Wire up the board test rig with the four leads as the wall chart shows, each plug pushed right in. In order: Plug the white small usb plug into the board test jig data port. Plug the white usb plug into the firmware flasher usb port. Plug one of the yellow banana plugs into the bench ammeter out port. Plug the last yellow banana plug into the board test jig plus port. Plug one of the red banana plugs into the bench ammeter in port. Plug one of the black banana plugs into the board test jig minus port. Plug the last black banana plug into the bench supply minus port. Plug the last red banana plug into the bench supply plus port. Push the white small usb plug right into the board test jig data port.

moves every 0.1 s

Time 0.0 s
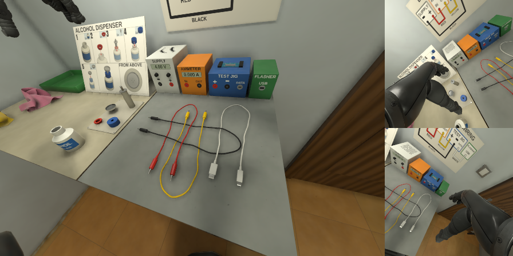C546 R525486286500600500533500594096t515488623i521606624m504606625r487607622l472604602e574484234 L434499325500600500467500406096t515512623i521394624m504394625r487393622l472396602e388514279 E521526

R501499498 L501499498
R500496497 L501496498
R500490496501500500500e498493498 L500490496501500500500e500493498
R499483495e498485496 L499482495e499486497
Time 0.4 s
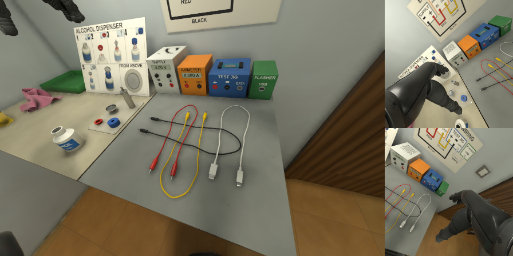C546 R526486287500600500533500594096t515488623i521606624m504606625r487607622l472604602e574485234 L434498325500600500467500406096t515512623i521394624m504394625r487393622l472396602e389515280 E521526

R499477494e498478495 L499475494e498479496
R499473495501500500500e497475495 L500472495501500500500e501476498
R501469497e494474495 L500469498e505474500
R501470499e493474495 L501470499e505475499
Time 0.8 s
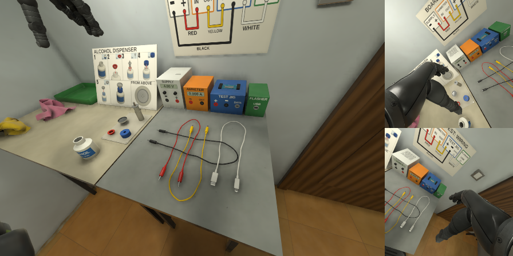C542 R528489293500600501534499594096t515488623i521606624m504606625r487607622l472604602e576489239 L437501333501600501466502406096t515512623i521394624m504394625r487393622l472396602e393520288 E521526

R501474499e495476495 L501474500e503476499
R501477500e497476495 L501476499e502478498
R501477499e497476494 L500476499e502478498
R501478499e497477494 L501477498e502479498
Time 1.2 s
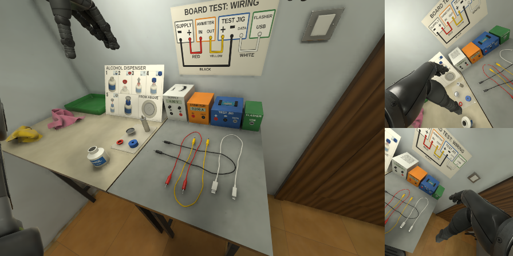C538 R531493301500600501535499594096t515488623i521606624m504606625r487607622l472604602e577492244 L440505341500600501466501406096t515512623i521394624m504394625r487393622l472396602e397523296 E521526

R501479499e497478495 L501479499e502481498
R501479499e497479496 L502478499e502480498
R501479499e497478496 L501479500e502480498
R501478499e497478496 L501478500e502479498
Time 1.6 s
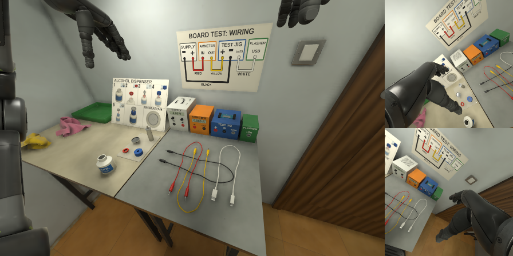C535 R534495307500600501535499594096t515488623i521606624m504606625r487607622l472604602e578494247 L443508347500600501465501406096t515512623i521394624m504394625r487393622l472396602e400525301 E521526

R502478500500500500500e496478496 L501478500e503479498
R502478500e496478496 L502477499500500500500e503479498
R502479500e496478496 L502478499e503479498
R501480500500500500500e497479497 L501480500e502481498
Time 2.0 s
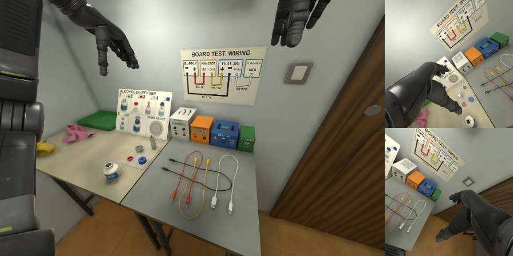C533 R537499314500600501535499594096t515488623i521606624m504606625r487607622l472604602e580497252 L446511354500600501465501406096t515512623i521394624m504394625r487393622l472396602e404529307 E521526

R501480501e497479498 L501480501e502480498
R501481501e498479498 L501481501499500500500e501481498
R502486500e501482498 L502486500e499484498
R502492500499500500500e501490500 L502492500
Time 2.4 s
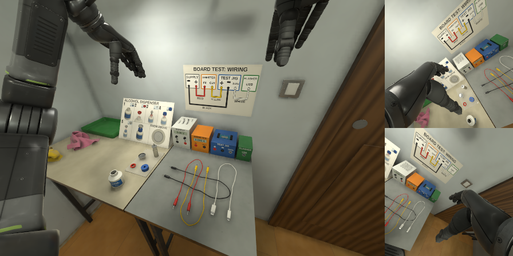C530 R539503320500600500535499594096t515488623i521606624m504606625r487607622l472604602e581500256 L448515360500600500465500406096t515512623i521394624m504394625r487393622l472396602e406532311 E521526

R502498500 L502497500
hold
hold
hold
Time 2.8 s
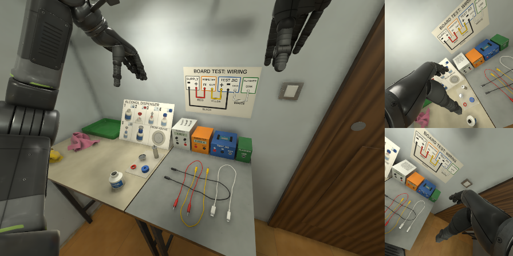C530 R539504321500600499535500594096t515488623i521606624m504606625r487607622l472604602e581500257 L448516361500600500465500406096t515512623i521394624m504394625r487393622l472396602e406532311 E521526

R501497497
B500501501
B503507506
B508518515
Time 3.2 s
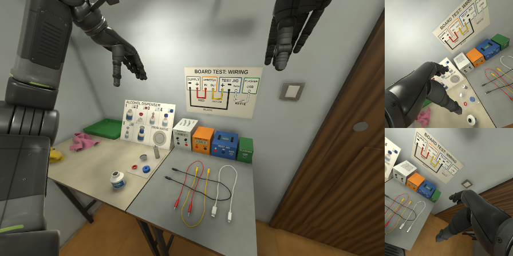C530 R539503321500600500535500594096t515488623i521606624m504606625r487607622l472604602e581500257 L448515361500600500465500406096t515512623i521394624m504394625r487393622l472396602e406532312 E521526

R497499501500500500500 B513532526
B517543535
B519550541
R496499502 B520552543
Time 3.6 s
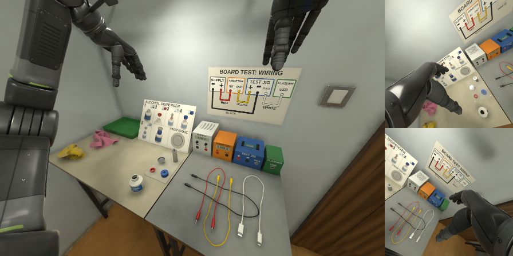C530 R538504321500600499535500594096t515488623i521606624m504606625r487607622l472604602e583500253 L448516361501600500465500406096t515512623i521394624m504394625r487393622l472396602e409532310 E521526

B520551542
B518545536
B514536529
B509523519
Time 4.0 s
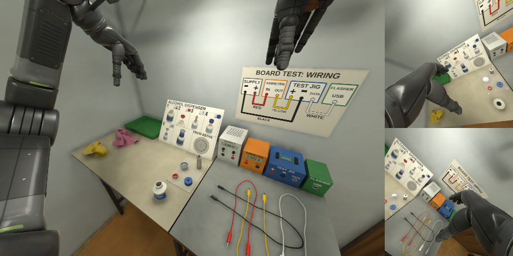C530 R540503320501600499535500594096t515488623i521606624m504606625r487607622l472604602e585500253 L449516360501600500465500406096t515512623i521394624m504394625r487393622l472396602e409531310 E521526

hold
hold
hold
hold
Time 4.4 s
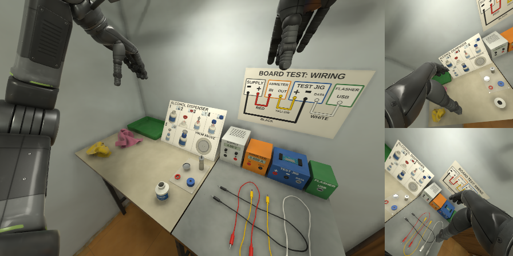C530 R540503320500600500535500594096t515488623i521606624m504606625r487607622l472604602e582500256 L449515360500600500465500406096t515512623i521394624m504394625r487393622l472396602e406531312 E521526

hold
hold
hold
hold
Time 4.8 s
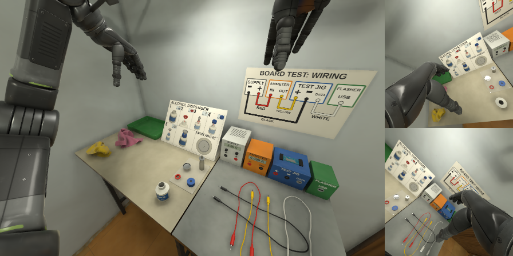C530 R539503321501600499535500594096t515488623i521606624m504606625r487607622l472604602e582500256 L448516361501600500465500406096t515512623i521394624m504394625r487393622l472396602e407532311 E521526

hold
hold
hold
E498501
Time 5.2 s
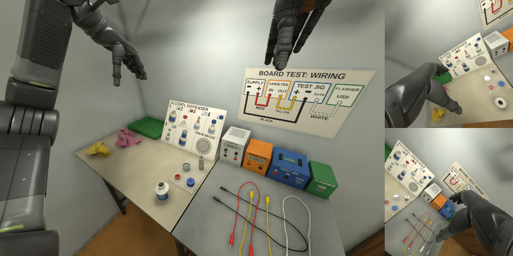C530 R539503321500600500535500594096t515488623i521606624m504606625r487607622l472604602e581500257 L448516361500600500465500406096t515512623i521394624m504394625r487393622l472396602e406532311 E521526

E482509
E453523
E418541
E389555
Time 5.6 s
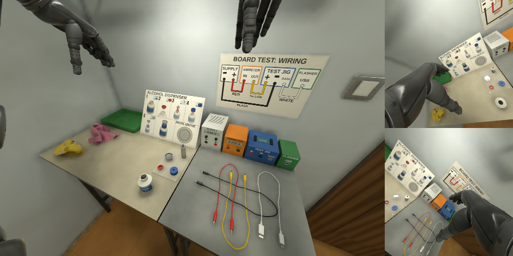C536 R519501327500600500515500599096t515488623i521606624m504606625r487607622l472604602e573497274 L422513348501600500485500401096t515512623i521394624m504394625r487393622l472396602e391529291 E509532

E375562
E378561
E399550
E433533
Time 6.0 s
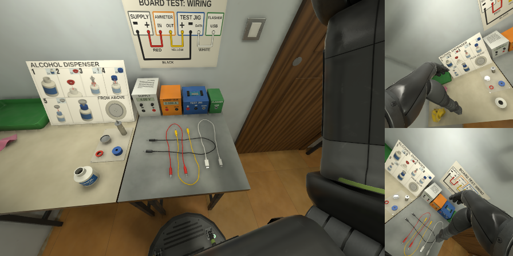C550 R470496327500600500467500594096t515488623i521606624m504606625r487607622l472604602e543492305 L374509300500600500533500406096t515512623i521394624m504394625r487393622l472396602e374524235 E481546

hold
hold
hold
hold
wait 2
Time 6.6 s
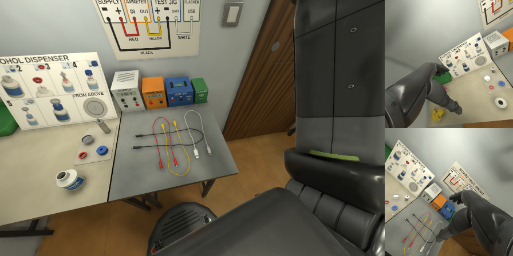C552 R462495325500600500459500591096t515488623i521606624m504606625r487607622l472604602e537492309 L369508290500600500541500409096t515512623i521394624m504394625r487393622l472396602e374524225 E476548

hold
B501504500
B502511500
B504521500
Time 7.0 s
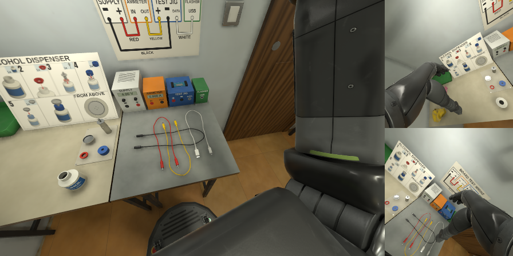C552 R462495325500600500459500591096t515488623i521606624m504606625r487607622l472604602e536492309 L369507290500600500541500409096t515512623i521394624m504394625r487393622l472396602e373524225 E476548

B506531500
B508540500
B509546500
B510552500
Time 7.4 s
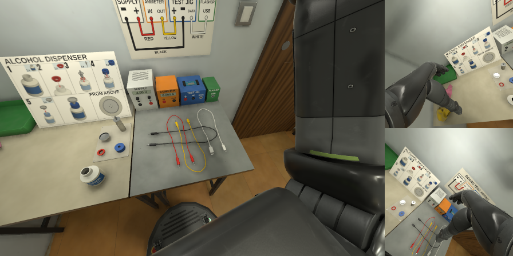C552 R462495325500600500459500591096t515488623i521606624m504606625r487607622l472604602e536492309 L369508290500600500541500409096t515512623i521394624m504394625r487393622l472396602e373524225 E476548

B510556499
B511559499
B511559500
B511558500
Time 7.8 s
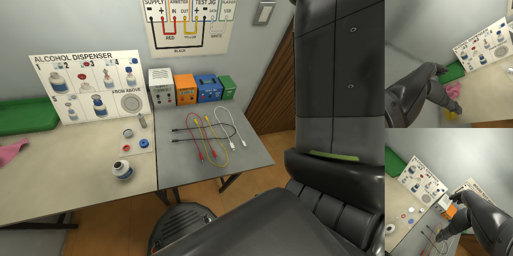C552 R462495325500600500459500591096t515488623i521606624m504606625r487607622l472604602e537492309 L369508290500600500541500409096t515512623i521394624m504394625r487393622l472396602e374524225 E476548

B511556500
B510552500
B509546500
B507540499
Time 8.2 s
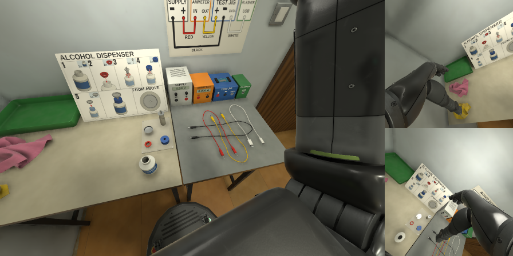C552 R462495325501600500459500591096t515488623i521606624m504606625r487607622l472604602e540492310 L369508290501600500541500409096t515512623i521394624m504394625r487393622l472396602e377523226 E476548

B506532499
B504522500
B502512501
hold
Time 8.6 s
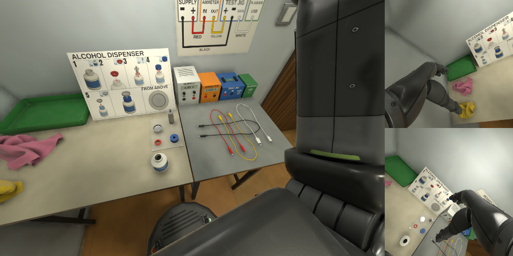C552 R463495325501600500459500591096t515488623i521606624m504606625r487607622l472604602e539492310 L370508290501600500541500409096t515512623i521394624m504394625r487393622l472396602e375523226 E476548

hold
hold
hold
hold
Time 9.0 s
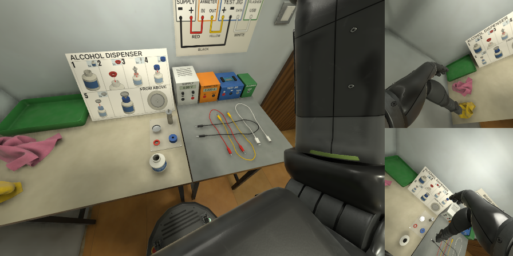C552 R462495325500600500459500591096t515488623i521606624m504606625r487607622l472604602e537492309 L369508290500600500541500409096t515512623i521394624m504394625r487393622l472396602e373524225 E476548

hold
hold
hold
R503499500 L503498500
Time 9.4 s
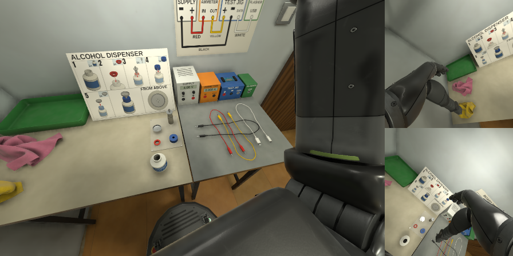C552 R462495325500600500459500591096t515488623i521606624m504606625r487607622l472604602e537492309 L369508290500600500541500409096t515512623i521394624m504394625r487393622l472396602e374524225 E476548

Ri499500500m500495500r500499500
Ri497500500m500471496r500482501l500495503
Ri496500500m501447477r501452490l503467506
Ri495500500m502449460r502439461l507440489
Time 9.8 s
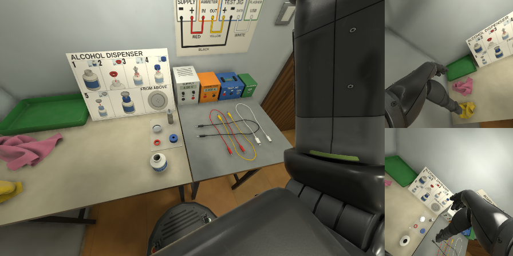C552 R462495325501600500459500591080t515488623i518605624m505561611r488568617l474580609e537492309 L369508290500600500541500409096t515512623i521394624m504394625r487393622l472396602e374524225 E476548

Rm502471457r502459450l507445459
Rm501491473r501485463l502473455
R502499499m500499490r501498482l501496474
Rm500500497l500501491
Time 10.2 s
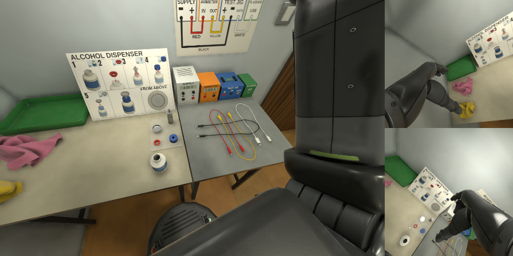C552 R462495325500600500459500591072t515488623i515605624m506544576r490540569l478539563e537492309 L369508290500600500541500409096t515512623i521394624m504394625r487393622l472396602e374524225 E476548

Rr500500496l500500496
Rr500500498l500501497
hold
hold
R501500498499499501500l501500500
